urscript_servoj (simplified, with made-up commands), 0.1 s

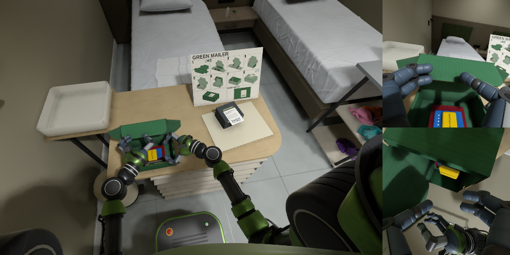R joints -15 -15 103 83 -30 146, 453 51 121, 17 87 -47, -90 -6 -43, 49, tips 0 -32 129, 12 36 132, -12 31 131. L joints 0 -29 121 81 -40 16, 500 154 212, 99 1 -14, 2 -100 4, 46, tips 0 33 130, 12 -31 130, -12 -31 131. Torso joints 692. Base. Head -10 58. Camera 99 -12 864, 52 -9 -85, -17 -98 0
right: servoj([-0.2668, -0.2586, 1.8057, 1.4405, -0.5196, 2.5552])
right: rq_move(157)
right: set_thumb([0.000, -0.032, 0.129])
right: set_index([0.012, 0.036, 0.132])
right: set_middle([-0.012, 0.031, 0.131])
left: servoj([0.0081, -0.5003, 2.1052, 1.4058, -0.7061, 0.2739])
left: rq_move(161)
left: set_thumb([0.000, 0.033, 0.130])
left: set_index([0.012, -0.031, 0.130])
left: set_middle([-0.012, -0.031, 0.131])
set_torso([0.692])
set_base([0.000, 0.000, 0.0000])
set_head([-0.1748, 1.0139])

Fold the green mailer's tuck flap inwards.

right: servoj([-0.1291, -0.2710, 1.8408, 1.5050, -0.6633, 2.4774])
right: rq_move(160)
right: set_thumb([0.000, -0.032, 0.130])
right: set_index([0.012, 0.032, 0.131])
right: set_middle([-0.012, 0.032, 0.131])
left: servoj([0.2588, -0.4136, 2.1453, 1.3610, -0.9835, 0.6999])
left: set_middle([-0.012, -0.031, 0.132])
set_base([0.000, 0.000, -0.0001])
set_head([-0.1725, 1.0136])
